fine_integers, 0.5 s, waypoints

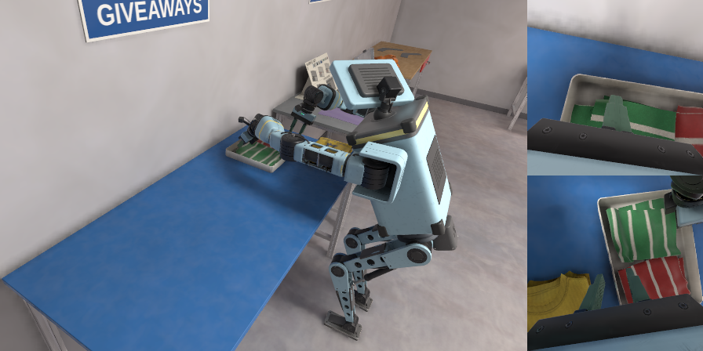R 532 -87 948, 21 28 -94, 98 1 22, 39. L 777 34 846, 59 -3 -81, -6 -100 0, 0. Base. Camera -57 1329 1694, 39 -74 -56, -86 -51 8
53225,-8745,94780,-21118,-22010,-5385,3858,77671,3397,84553,29701,-865,9626,0,0,0,0

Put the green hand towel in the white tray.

53227,-8740,94777,-21101,-22002,-5381,3858,78750,3379,82980,29699,-880,9646,0,0,7,0
